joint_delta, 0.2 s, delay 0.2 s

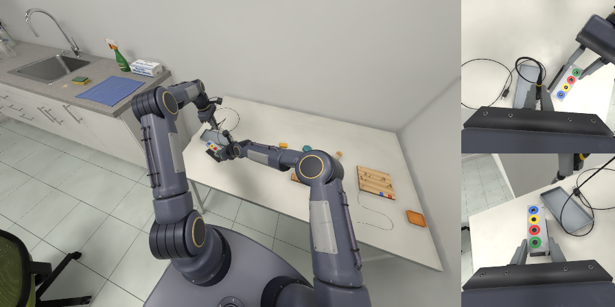R joints -30 83 23 62 -32 15 -18, 492 350 64, 19 68 -70, 96 -27 -1, 40. L joints 28 43 3 60 -1 68 -105, 576 426 150, 15 -28 -95, -97 -23 -9, 8. Torso joints 528. Camera 40 39 735, 55 30 -78, 48 -88 0

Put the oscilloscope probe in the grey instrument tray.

R498499498500500499501490 L405557419473367448558492
